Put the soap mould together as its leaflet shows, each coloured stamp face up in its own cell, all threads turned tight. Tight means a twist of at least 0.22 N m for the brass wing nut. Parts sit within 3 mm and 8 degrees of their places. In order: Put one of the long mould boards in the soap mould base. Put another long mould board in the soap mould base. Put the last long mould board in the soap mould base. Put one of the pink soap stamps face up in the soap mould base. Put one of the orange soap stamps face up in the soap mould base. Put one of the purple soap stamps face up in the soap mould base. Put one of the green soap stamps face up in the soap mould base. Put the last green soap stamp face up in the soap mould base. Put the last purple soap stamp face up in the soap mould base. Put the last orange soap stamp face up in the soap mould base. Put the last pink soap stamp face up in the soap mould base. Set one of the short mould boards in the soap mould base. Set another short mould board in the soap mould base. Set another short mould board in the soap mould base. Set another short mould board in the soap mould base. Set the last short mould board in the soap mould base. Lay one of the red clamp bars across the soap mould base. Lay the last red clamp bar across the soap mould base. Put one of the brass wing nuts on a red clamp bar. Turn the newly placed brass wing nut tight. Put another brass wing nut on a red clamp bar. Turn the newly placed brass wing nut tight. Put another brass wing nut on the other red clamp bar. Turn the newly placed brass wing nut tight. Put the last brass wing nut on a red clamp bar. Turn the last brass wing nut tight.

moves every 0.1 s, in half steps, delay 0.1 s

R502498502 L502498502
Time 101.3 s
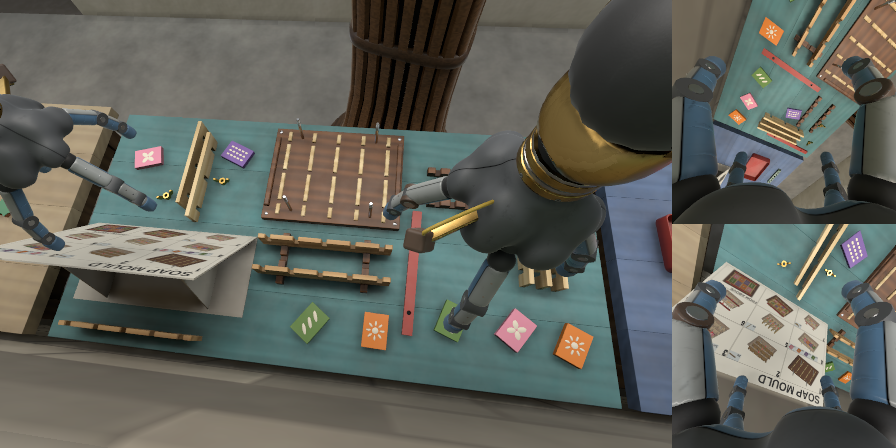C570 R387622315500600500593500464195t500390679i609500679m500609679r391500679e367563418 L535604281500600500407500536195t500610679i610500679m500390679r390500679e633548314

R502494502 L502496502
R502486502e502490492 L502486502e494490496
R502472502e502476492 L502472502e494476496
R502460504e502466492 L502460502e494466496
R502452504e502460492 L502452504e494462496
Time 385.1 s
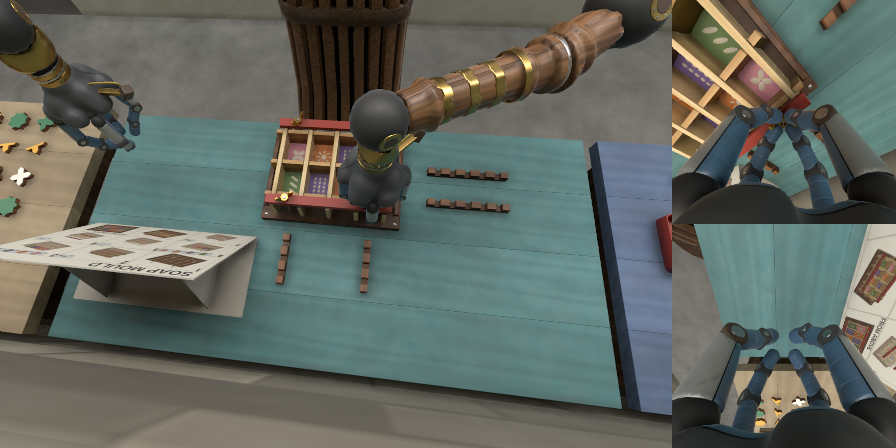C570 R369654362500600499422499438028t500476678i524500679m500524679r476500679e329561456 L507669323500600500598500482012t500515678i516499678m499483678r484500678e602596366

L502500502500602502500
L502500504500600500500
L502500504500600500500
L502500502502600500500
L504500504502600502500
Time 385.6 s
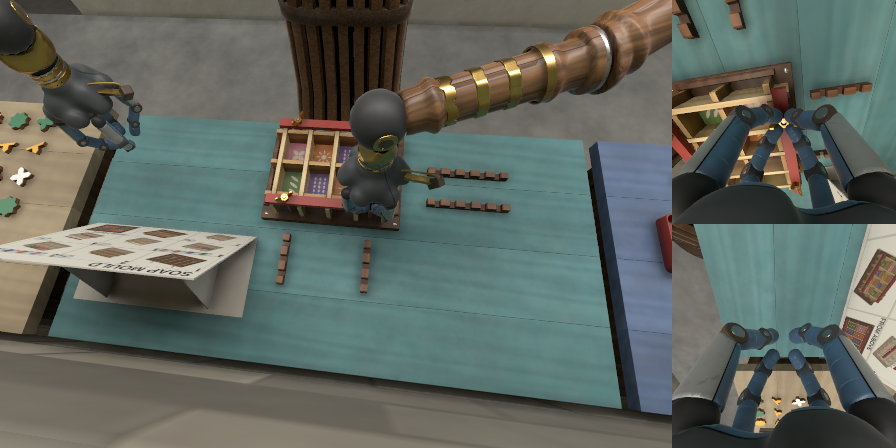C570 R369654362500600499422499438028t500476678i524500679m500524679r476500679e329561456 L507669322500600499540499408012t500515678i515499678m499483678r484501678e605577349

L504500504500600502500
L504500504500592500500i491501495m503510495r511497494
L504500504500556500500
hold
L504500504502502500500
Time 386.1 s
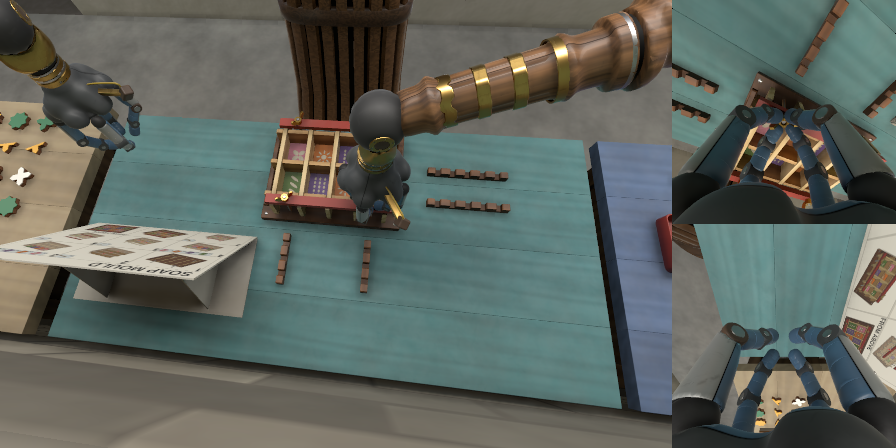C570 R369654362500600499422500438028t500476678i524500679m500524679r476500679e329561457 L506669322500600500459500409012t500515678i515500678m499484678r484501678e603561338

hold
hold
L502498502500500500500
hold
hold
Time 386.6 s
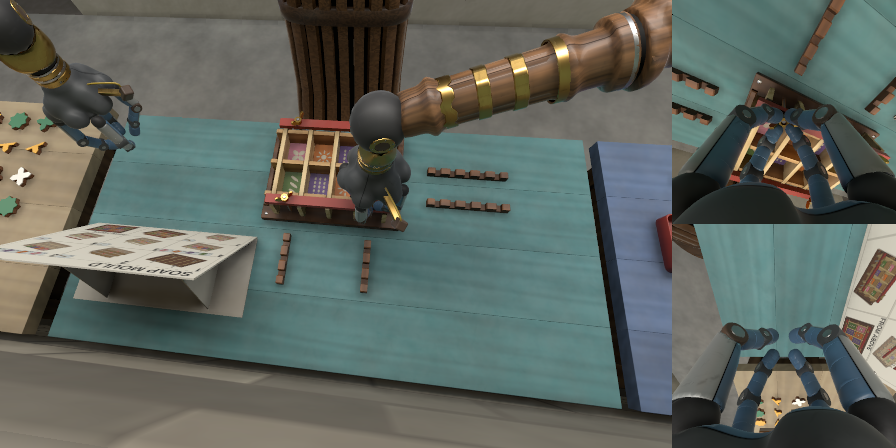C570 R369654362500600499422500438028t500476678i524500679m500524679r476500679e329561457 L506669322500600500457500410012t500515678i516500678m499484678r484501678e603561337

hold
L502498502500500500500
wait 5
Li491501495r512497493
hold
hold
Lt500496498i495500497m501506497r506498497
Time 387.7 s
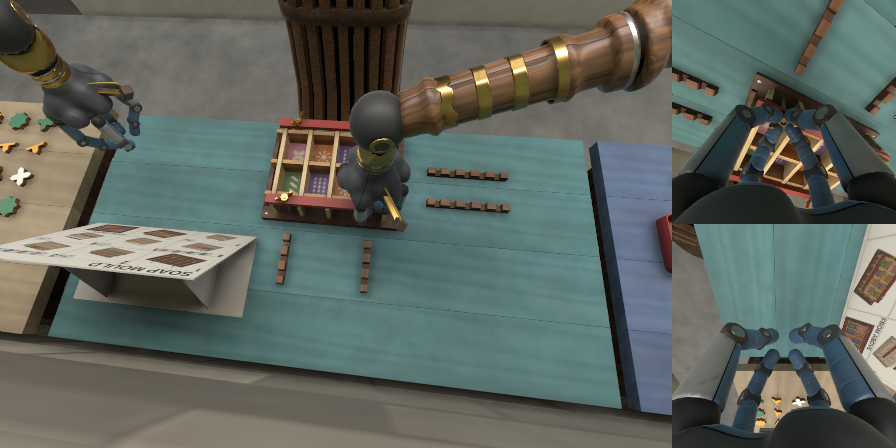C570 R369654362500600499422500438028t500476678i524500679m500524679r476500679e329561457 L506669322500600500457500410012t500515678i516500678m500483678r484500678e603561337

Lt500499500i499500500m500501500r501500500
Lt500501500i501500500m500499500r499500500
Lt500502500i501500500m500498500r498500500
L502500502t500502499i502500499m500498499r498500499
Lt500503500i503500500m500497500r497500500
Lt500509500i508500500m500492500r492500500
Lt500514501i514500501m500486501r487499501
Lt500517501i518500501m501482501r483499501
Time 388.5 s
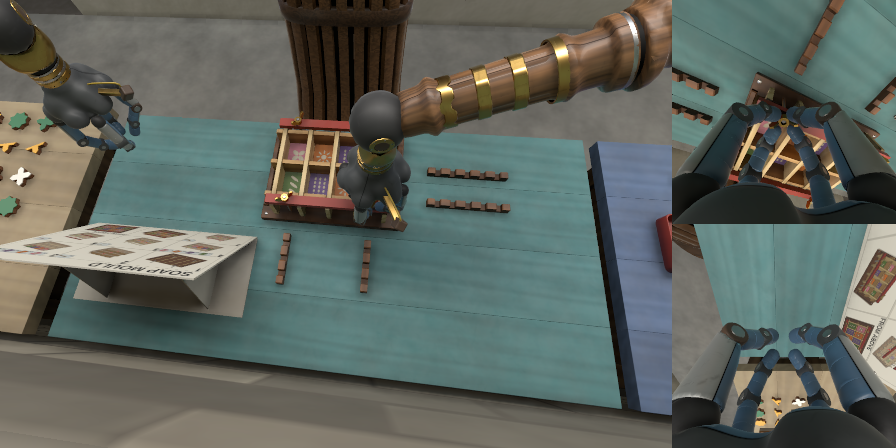C570 R369654362500600499422500438028t500476678i524500679m500524679r476500679e329561457 L506669322500600501457500410022t500521678i520500678m499479678r480501678e603561337

Lt500514500i515500501m501485501r485500501
Lr490500500
Lm500496500
Li502500500
hold
